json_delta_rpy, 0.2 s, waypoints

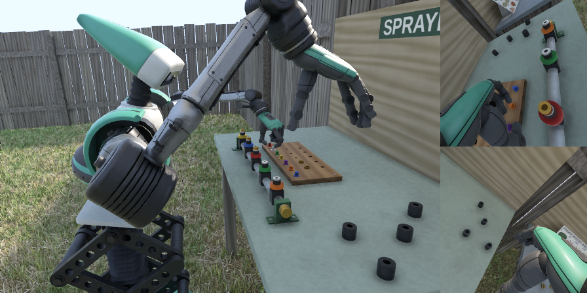R 452 -398 355, 1 0 -100, 100 0 1, 96, tips 15 -12 123, 21 106 124, 4 106 125, -13 107 122, -28 104 102. L 523 209 108, 0 -2 -100, -54 84 -2, 23, tips 16 -20 106, 16 -73 107, 6 -44 74, -10 -41 66, -21 -39 59. Base. Camera 217 -890 485, 9 95 -31, 99 -11 -5

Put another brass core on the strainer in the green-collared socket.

{"right": {"position": {"x": 0.1, "y": -0.1, "z": 0.3}, "thumb": {"thumb_x": 0.0, "thumb_y": 0.1, "thumb_z": 0.0}, "index": {"index_x": 0.0, "index_y": -0.1, "index_z": 0.0}}, "left": {"position": {"x": 50.6, "y": 10.8, "z": -27.4}, "rotation": {"roll": 0.6, "pitch": -0.2, "yaw": 0.5}, "thumb": {"thumb_x": 0.2, "thumb_y": 0.1, "thumb_z": -0.1}, "index": {"index_x": -0.4, "index_y": 0.1, "index_z": 0.0}, "middle": {"middle_x": 0.0, "middle_y": 0.0, "middle_z": 0.1}, "ring": {"ring_x": -0.1, "ring_y": 0.2, "ring_z": -0.8}, "little": {"little_x": 0.0, "little_y": 0.7, "little_z": 0.4}}, "base": {"forward": 0.1, "left": 0.1, "turn_left": 0.0}}
